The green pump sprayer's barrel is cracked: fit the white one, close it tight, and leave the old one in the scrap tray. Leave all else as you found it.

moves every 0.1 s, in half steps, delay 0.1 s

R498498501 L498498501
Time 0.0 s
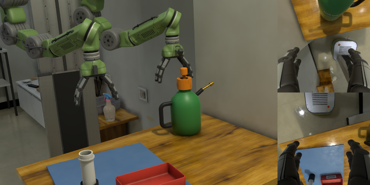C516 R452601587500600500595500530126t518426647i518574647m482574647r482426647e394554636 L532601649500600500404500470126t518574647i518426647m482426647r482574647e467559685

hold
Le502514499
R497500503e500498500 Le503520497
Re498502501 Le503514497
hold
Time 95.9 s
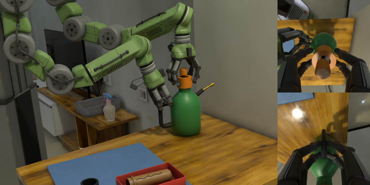C516 R516615596532594510472500596010t519488646i518514646m482514645r482487646e423576571 L537594602500600500583500556056t519535646i518464646m482464646r482536646e470550636

L498498501500386500500e502490499
L498498501500386500500
L496498499500386500500
L496498501500386500500
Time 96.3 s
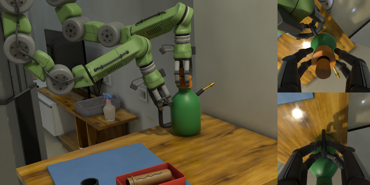C516 R516615596532594510472500596010t519488646i518514646m482514645r482487646e423576571 L537595602500600500517500599056t519535646i518464646m482464646r482536646e469548636

L498498501500386500500
L498498501500386500500
L498498501500386500500
L496498501500386500500
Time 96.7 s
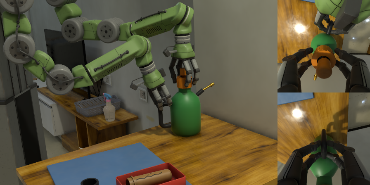C516 R516615596532594510472500596010t519488646i518514646m482514645r482487646e423576571 L537594602500600500440500580056t519535646i518464646m482464646r482536646e469543636

L498498501500386500500e502488499
L498500501500384500500
L498500501500384500500
L496498501499386498500
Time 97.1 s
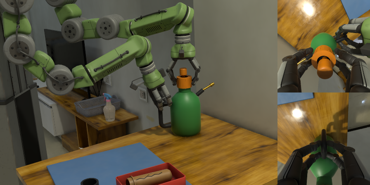C516 R516615596532594510472500596010t519488646i518514646m482514645r482487646e423577571 L537595602499600501401499511056t519535646i518464646m482464646r482536646e468540636

L496498501499388498500e500490500
Rt499524487i501464477m501467481r501531484 L496498501500388500500e502498499
L498498501500388500500e506502498
L498498501500398500500
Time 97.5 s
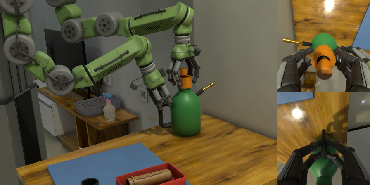C516 R516615596532594510472500596010t519488646i518514646m482514645r482487646e423577571 L537595602500600500423500436056t519535646i518464646m482464646r482536646e468537637

L498498501500418500500
L498498501500452500500
L498498501500480500500
hold
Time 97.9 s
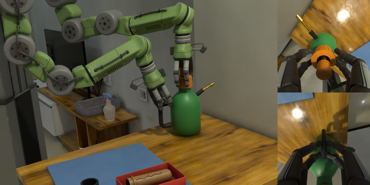C516 R516615596533594510472500596010t519488646i518514646m482514645r482487646e423577571 L537594602500600500471500404056t519535646i518464646m482464646r482536646e468536637

hold
Lt500498500i500503500m500503500r500497500
Lt500496500i500505500m500505500r500495500
hold
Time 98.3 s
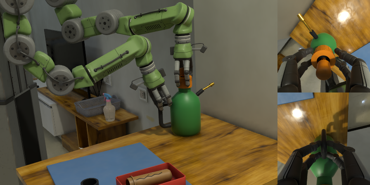C516 R516615596533594510472500596010t519488646i518514646m482514645r482487646e423577571 L537594602500600500473500404055t519535646i518464646m482464646r482535646e468535637

Lt500496500i500505500m500505500r500495500
Lt500496500i500505500m500505500r500495500
Lt500496500i500505500m500505500r500495500
Lt500499500i500499500m500499500r500501500
Lt500491498i500514496m500514496r500486496
Lt500481494i500528490m500528490r500472490
Lt500474491i500539484m500539484r500462484
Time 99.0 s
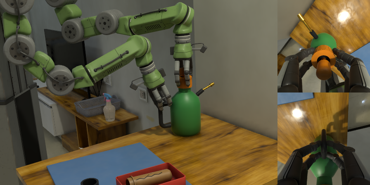C516 R516615596533594510472500596010t519488646i518514646m482514645r482487646e423577571 L537594602500600500472500404043t519529646i518470647m482470646r482529646e468535637

L496498501500504500500m500537485
Re502498501 L496498501500528500500t499476491i500536485m500536485e502512499
L496498501500556500500m500535485
L496498501502584499500
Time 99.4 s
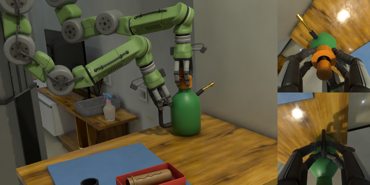C516 R516615596533594510472500596010t519488646i518514646m482514645r482487646e423577571 L537595602499600500465500406039t519527646i518472646m482473646r482527646e468536637

L498498501500604500500
L498498499500614500500
L498498501500618500500
L496498501500616500500
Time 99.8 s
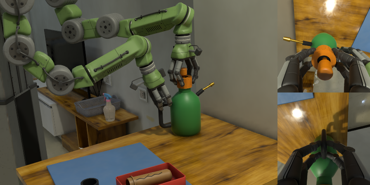C516 R516615596533594510472500596010t519488646i518514646m482514645r482487646e423577571 L537595602500600500414500449039t519527646i518472646m482473646r482527646e468540636

L496498501500616500500
Re504496501 L496498501499616498500e503528497
L496498501499616498500
L496498501500616500500
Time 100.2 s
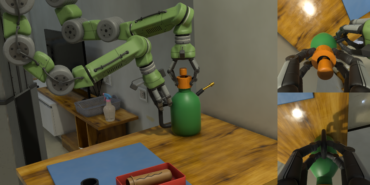C516 R516615596533594510472500596010t519488646i518514646m482514645r482487646e423577571 L537595602500600500404500529039t519527646i518472646m482473646r482527646e468544636

L498498499500616500500
L498500499500616500500
L498498501500616500500
L496498501500616500500
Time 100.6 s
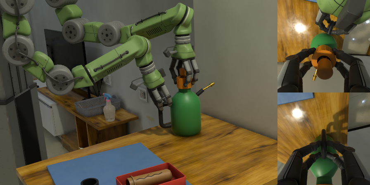C516 R516615596533594509472500596010t519488646i518514646m482513645r482487646e423577571 L537595602500600500456500590039t519527646i518472646m482473646r482527646e469548636

L496498501499616498500
L496498501499616498500
L496498499500616500500
L496498499500616500500
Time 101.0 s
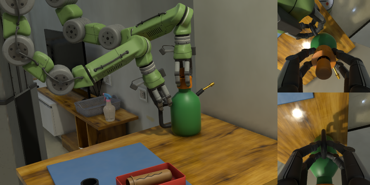C516 R516615596533594509472500596010t519488646i518514646m482514645r482487646e423577571 L537595602500600500536500593039t519527646i518472646m482473646r482527646e469551636

L498498499500618500500
L498498501500616500500
L496498501500616500500
L496498501500616500500
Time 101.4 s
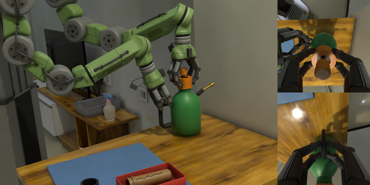C516 R516615596533594509472500596010t519488646i518514646m482514645r482487646e423577571 L537595602500600500593500537039t519527646i518472646m482473646r482527646e470553635

L496498501500618500500
L496498501500616500500
L496498501500612500500
L498498501500596500500
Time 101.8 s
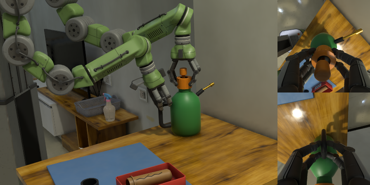C516 R516615596533594510472500596010t519488646i518514646m482514645r482487646e423577571 L537595602500600500590500457039t519527646i518472646m482473646r482527646e471556635

L498498501500576500500
L496498501500544500500
L496498501500518500500
hold
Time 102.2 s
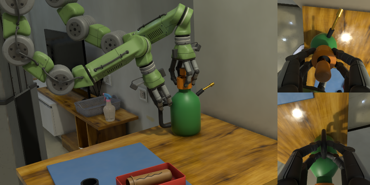C516 R516615596533594510472500596010t519488646i518514646m482514645r482487646e423577571 L537595602500600500555500416039t519527646i518472646m482473646r482527646e471557635

hold
hold
hold
Lt499487496i500519494m500519494r500481494
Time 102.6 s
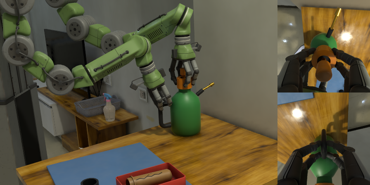C516 R516615596533594510472500596010t519488646i518514646m482514645r482487646e423577571 L537595602500600500553500415039t519527646i518472646m482473646r482527646e471557635

Lt500501500i500501500m500501500r500499500
Li500499500m500499500r500501500
Lt500501500i500499500m500499500r500501500
Lt500501500i500499500m500499500r500501500
Lt500502500i500498500m500498500r500502500
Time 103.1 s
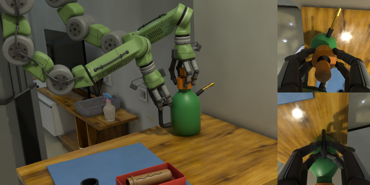C516 R516615596533594510472500596010t519488646i518514646m482514645r482487646e423577571 L537595602500600500553500415045t519530646i518469646m482470646r482530646e471557635

Lt500506500i500495500m500494500r500506500
Lt499506500i500494500m500493500r500506500
Li500496500m500495500r500504500
Lt499501500m500498500
L498498501500480500500t500500501
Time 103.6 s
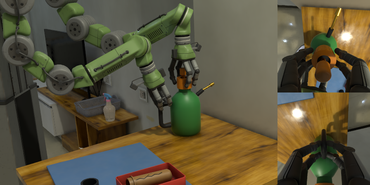C516 R516615596533594510472500596010t519488646i518514646m482514645r482487646e423577571 L537595602500600500553500415056t519536646i518464646m482464646r482535646e471557635

L498498501500446500500
L498498501500414500500
Re502498501 L496498501499396498500e500496500
L496498501499388498500
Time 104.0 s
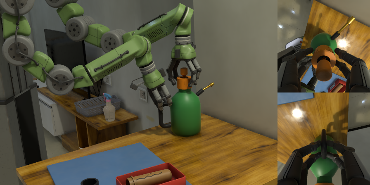C516 R516615596533594510472500596010t519488646i518514646m482514645r482487646e423577571 L537595602500600500584500445055t519536647i518464646m482464646r482535646e471556635

L498498501500386500500
L498498501500386500500
L498498501500386500500
L498498499500386500500
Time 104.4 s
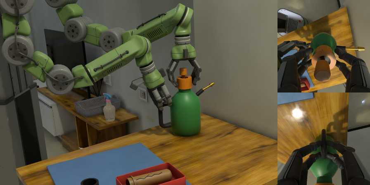C516 R516615596533594510472500596010t519488646i518514646m482514645r482487646e423576571 L537595602500600500597500523055t519536647i518464646m482464646r482535646e470554635

Re502498501 L496498501500386500500e500490500
L496498501500386500500
Ri500464478r500531483 L498498501500386500500
L498498501500386500500
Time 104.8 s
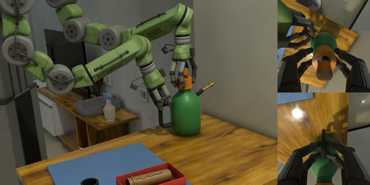C516 R516615596533594510472500596010t519488646i518514646m482514645r482487646e423576571 L537595602500600500550500586055t519536647i518464646m482464646r482535646e470551636

L498498501499386498500
L498498501499388498500e496486501
L496498501500386500500
Re502508499 L496498501500386500500
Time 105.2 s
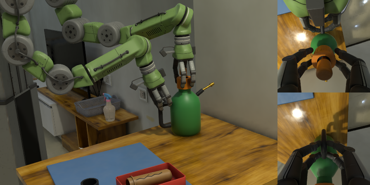C516 R516615596533594510472500596010t519488646i518514646m482514645r482487646e423576571 L537595602501600501472500596055t519536647i518464646m482464646r482535646e469548636

L498500501500386500500
L498498501500386500500e500486500
L498498501500386500500
L498498501499386498500
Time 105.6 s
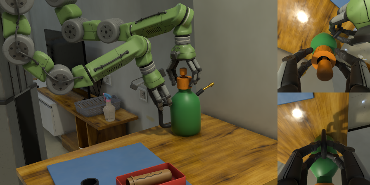C516 R516615596533594510472500596010t519488646i518514646m482514645r482487646e423576571 L537595602500600501411499546055t519536647i518464646m482464646r482535646e469544636

L498498501499386498500
L496498501500386500500
L496498501500386500500e502484499
L498498501499386498500
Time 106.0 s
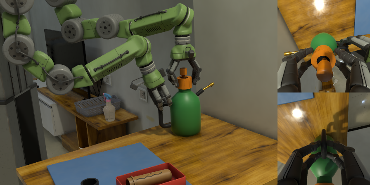C516 R516615596533594510472500596010t519488646i518514646m482514645r482487646e423576571 L537595602500600501406500467055t519536647i518464646m482464646r482535646e468540636

L498500501499386498500e500492500
L498498501500392500500e502494499
L498498501500406500500
L498498499500434500500
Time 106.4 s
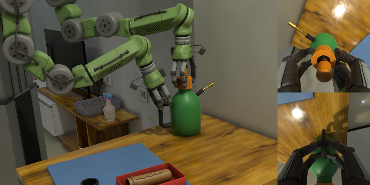C516 R516615596533594510472500596010t519488646i518514646m482514645r482487646e423576571 L537595602500600500456500410055t519536647i518464646m482464646r482535646e468538637

L496500499500466500500
L496498501
hold
L498498501
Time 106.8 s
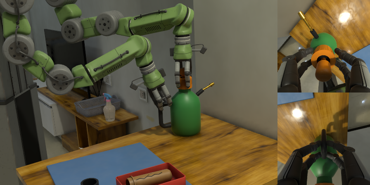C516 R516615596533594510472500596010t519488646i518514646m482514645r482487646e423576571 L537595602500600500477500403055t519536647i518464646m482464646r482535646e468536637

Lt500495500i500505501m500505501r500496501
hold
Lt500495499r500495500
Lt500494500i500505500m500505500r500495500
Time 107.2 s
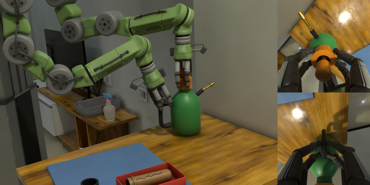C516 R516615596533594510472500596010t519488646i518514646m482514645r482487646e423576571 L537595602500600500477500403048t519532647i518468647m482468647r482533647e468536637

Lt500495500i500506500m500506500r500494500
Lt500501500i500501500
Lt500498499i500502499m500502499r500499499
Lt500488497i500517496m500516496r500485496
Lt500477493i500530489m500529489r500471489
Lt500471489i500539483m500539483r500462483
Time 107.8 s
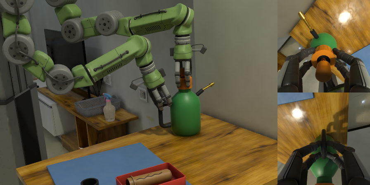C516 R516615596533594510472500596010t519488646i518514646m482514645r482487646e423576571 L537595602500600500477500403043t519529647i518470647m482471647r482529646e468536637

L498498501500514500500
L498498501500540500500m500537484
L498498501500570500500t499474490r500465485
Re502498499 L496498501500596500500e504522499
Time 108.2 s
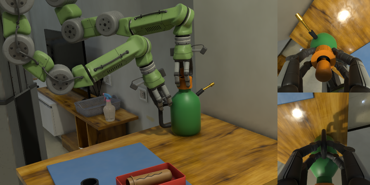C516 R516615596533594510472500596010t519488646i518514646m482514645r482487646e423576571 L537596602500600500465500406039t520527646i518471646m482472646r482527646e468537636

L498498501500608500500
L498498501500612500500
L498498501500614500500
L496498501500614500500
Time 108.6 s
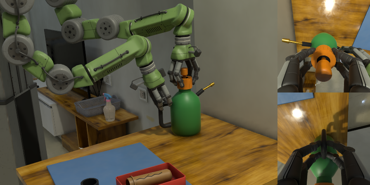C516 R516615596533594510472500596010t519488646i518514646m482513645r482487646e423576571 L537596602500600501412500452039t520527646i518471646m482472646r482527646e468541636

L496498501500614500500
Re502498501 L498498501500614500500e506524498
L498498499500614500500
L498498501500614500500
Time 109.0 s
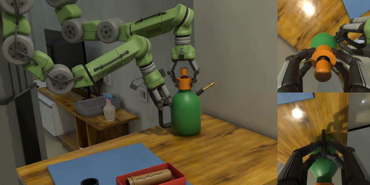C516 R516615596533594510472500596010t519488646i518514646m482513645r482487646e423576571 L537596602500600501405500531039t520527646i518471646m482472646r482527646e469545636

L498498501500614500500
L496498501500614500500
L496498499500612500500
L496498499500614500500
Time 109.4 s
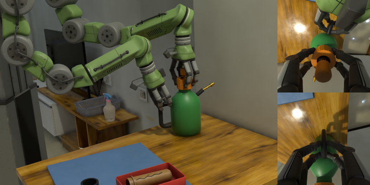C516 R516615596533594510472500596010t519488646i518514646m482513645r482487646e423576571 L537596602500600500456500590039t520527646i518471646m482472646r482527646e469549636

L496498499500614500500
L496498501500614500500
L498500501500614500500
L496500501500614500500
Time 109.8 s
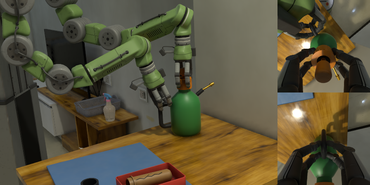C516 R516615596533594510472500596010t519488646i518514646m482514645r482487646e423576571 L537596602500600500535500594039t519527646i518471646m482472646r482527646e470551636

L496500501500612500500
L496502501500614500500
L496502501500608500500
L496502501500598500500
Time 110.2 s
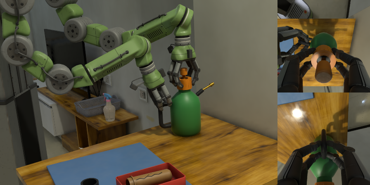C516 R516615596533594510472500596010t519488646i518514646m482514645r482487646e423576571 L537596602500600500592500540039t519527646i518471646m482473646r482527646e470554635

L498502501500582500500
L498502501500568500500
L496502501500556500500
L496502501500544500500i501538484m501536484r501464485
